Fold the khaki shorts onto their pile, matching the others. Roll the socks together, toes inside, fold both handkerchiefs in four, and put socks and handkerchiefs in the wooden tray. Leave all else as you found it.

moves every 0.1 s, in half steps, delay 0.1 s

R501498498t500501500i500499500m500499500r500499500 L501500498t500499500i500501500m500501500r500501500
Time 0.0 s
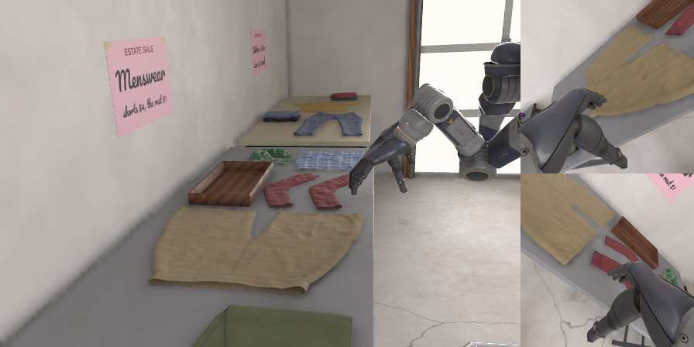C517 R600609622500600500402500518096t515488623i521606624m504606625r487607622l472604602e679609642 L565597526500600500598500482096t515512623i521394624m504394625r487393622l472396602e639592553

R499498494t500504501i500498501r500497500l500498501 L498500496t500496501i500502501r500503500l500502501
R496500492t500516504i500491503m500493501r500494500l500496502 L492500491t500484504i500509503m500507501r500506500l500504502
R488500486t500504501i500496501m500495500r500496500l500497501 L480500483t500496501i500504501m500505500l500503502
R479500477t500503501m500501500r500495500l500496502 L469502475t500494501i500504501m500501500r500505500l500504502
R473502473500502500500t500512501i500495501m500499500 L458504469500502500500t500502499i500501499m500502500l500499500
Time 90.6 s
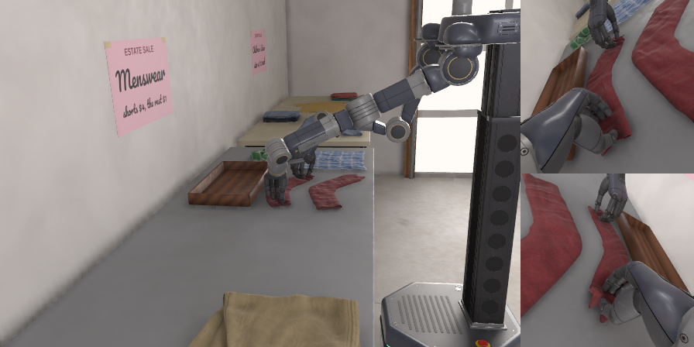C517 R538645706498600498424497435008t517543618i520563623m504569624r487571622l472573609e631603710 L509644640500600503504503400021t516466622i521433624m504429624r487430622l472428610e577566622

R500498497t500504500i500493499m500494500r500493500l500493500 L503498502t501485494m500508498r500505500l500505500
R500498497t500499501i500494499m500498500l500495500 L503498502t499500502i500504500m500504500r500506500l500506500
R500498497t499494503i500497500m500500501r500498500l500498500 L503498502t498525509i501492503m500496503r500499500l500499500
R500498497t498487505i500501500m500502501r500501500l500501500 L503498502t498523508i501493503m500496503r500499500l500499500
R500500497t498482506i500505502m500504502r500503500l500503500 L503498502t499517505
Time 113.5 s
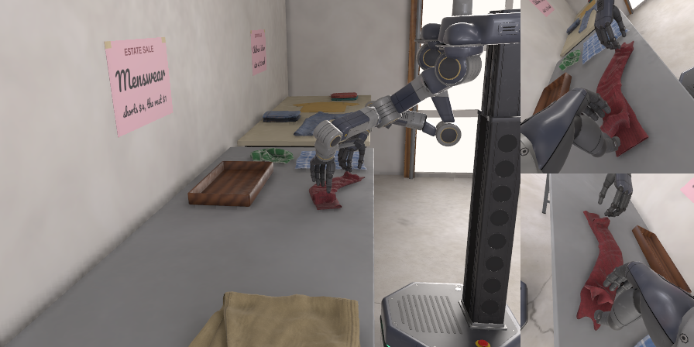C517 R586635697498600499420497439045t515517625i521577626m504577625r487577622l473580610e676606698 L549629629499600502499502400046t515483624i521422625m503422625r487423622l472420609e602573650

R516480509 L505456506498500499500
R514484511 L504460508e501482513
R513488509 L505468506498500499500e499482512
R511490506 L504476505
R508494503 L502486504
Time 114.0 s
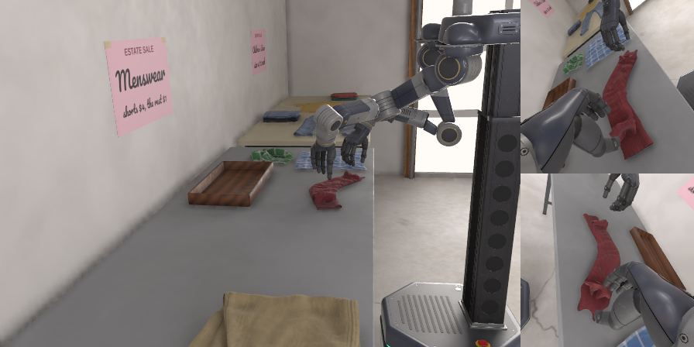C517 R589630700498600499420497440045t515517625i521577626m504577625r487577622l473580610e677606697 L550619631500600500499500400046t515483624i521422625m503422625r487423622l472420609e602569653

hold
L503498500
L503498500
hold
Rt500498500i500501500m500501500r500502500l500501500 Lt500497500i500503500m501503500r500502500l500503500
R500500497 L502502501t501495500i500501500m501501500
R498502496t500499500 L500508503t500496500i500502500m500503500r500503500l500503500
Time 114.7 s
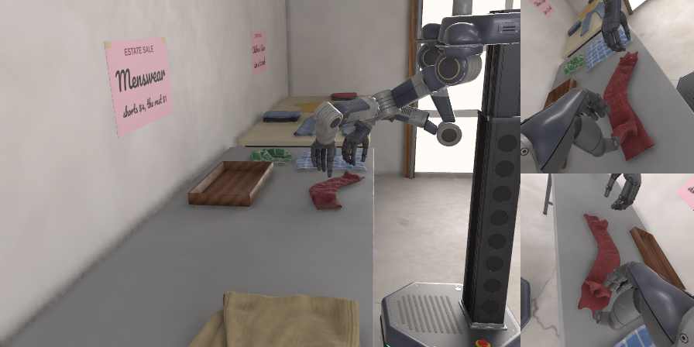C517 R589630700498600499420497439047t515516625i521578626m504578625r487578622l473580610e677606696 L550617632500600500499500400043t515482624i521424625m504424625r487424622l472422609e602568654

R495504494 L498514506t500499500i500500501m499500500r500504500l500504500
R492506491 L497520510t500496499i500503500m500502500l500503500
R489508487 L499526512502500501500t500498500m500503500
R488512486 L499530512t500498500m500501500
R489514487 L497532510t500493499i500504499m500502499
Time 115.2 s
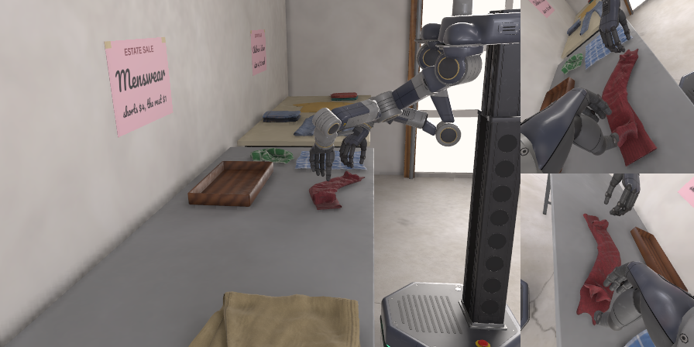C517 R587632698498600499420497439048t515515625i521578626m504578625r487579622l473580610e676606697 L549623634500600501499501400036t515477624i521427625m504427625r487428622l472426609e603570653

R491516488499500502500 L497532510502500501500t500499500i500501500m500501500e501504498
R493516492 L498532509t500495499i500503500m500502500
R496520495 L500532507502500501500t500504501i500500501
R500522497 L500532503
R501522498 L502534501
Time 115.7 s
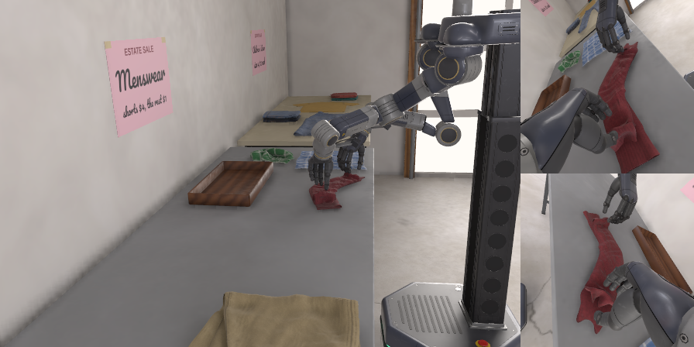C517 R584637696497600498420497439048t515515625i521578626m504578625r487579622l473580610e676606698 L548633637500600502499502400031t515475624i521429625m504429625r487428622l472426609e605572653

R503520500 L501534498
R503520500 L501532498
R501520498 L501530498e496506492
R501516498 L503526500
R501510498 L502518501
